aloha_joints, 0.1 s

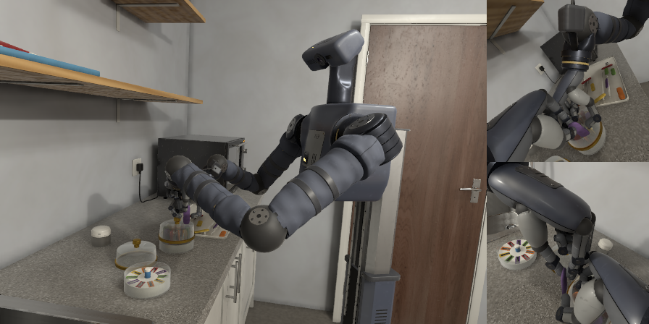R joints 21 38 -32 123 33 -73 55, 491 -123 126, 0 39 -92, 100 0 0, 15, tips 17 26 107, 17 68 108, 6 44 70, -10 41 61, -22 40 55. L joints 53 16 -57 89 83 -60 -29, 495 -108 175, -7 -33 -94, -11 94 -32, 0, tips 15 -39 124, 16 -54 126, 6 -43 68, -10 -40 61, -21 -40 55. Torso joints 840. Base. Camera 491 898 463, -17 -98 -13, -98 17 5
[0.929, 0.272, -0.994, 1.550, 1.454, -1.041, -0.514, 0.00, 0.015, -0.039, 0.124, 0.016, -0.054, 0.126, 0.006, -0.043, 0.068, -0.010, -0.040, 0.061, -0.021, -0.040, 0.055, 0.371, 0.661, -0.560, 2.143, 0.578, -1.280, 0.960, 0.16, 0.017, 0.026, 0.107, 0.017, 0.068, 0.108, 0.006, 0.044, 0.070, -0.010, 0.041, 0.061, -0.022, 0.040, 0.055, 0.840, 0.000, 0.000, 0.000]

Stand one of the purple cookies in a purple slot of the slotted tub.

[0.932, 0.271, -0.993, 1.552, 1.454, -1.043, -0.510, 0.00, 0.016, -0.047, 0.122, 0.017, -0.046, 0.123, 0.006, -0.043, 0.066, -0.010, -0.041, 0.059, -0.021, -0.040, 0.053, 0.367, 0.678, -0.547, 2.149, 0.594, -1.277, 0.956, 0.16, 0.017, 0.026, 0.106, 0.017, 0.069, 0.107, 0.006, 0.044, 0.074, -0.009, 0.039, 0.064, -0.022, 0.041, 0.057, 0.840, 0.000, 0.000, 0.000]
